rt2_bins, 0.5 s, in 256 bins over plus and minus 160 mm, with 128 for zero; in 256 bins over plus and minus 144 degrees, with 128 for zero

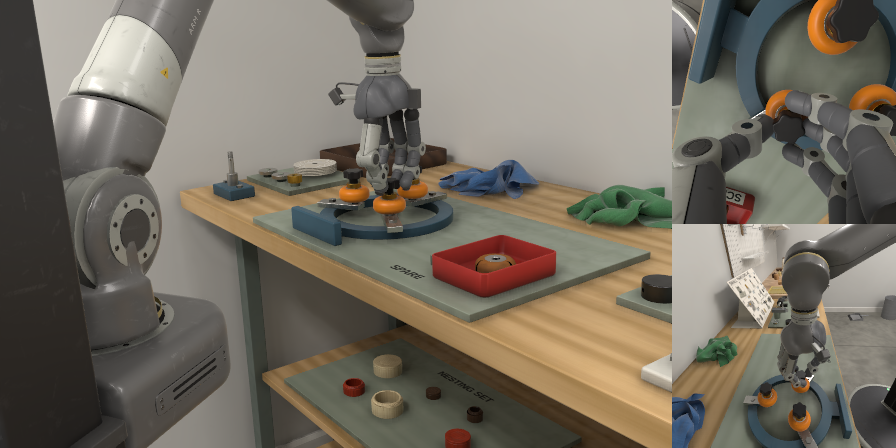R 678 -68 103, 0 0 -100, 99 -15 0, 27, tips 0 -21 175, 30 10 174, 0 29 179, -30 10 174. Base. Camera -459 -531 390, 86 43 -28, 43 -90 -6

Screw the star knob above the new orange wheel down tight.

0 129 130 128 128 128 77 235 128 127 129 128 129 129 128 129 129 128 129 129 128 128 128
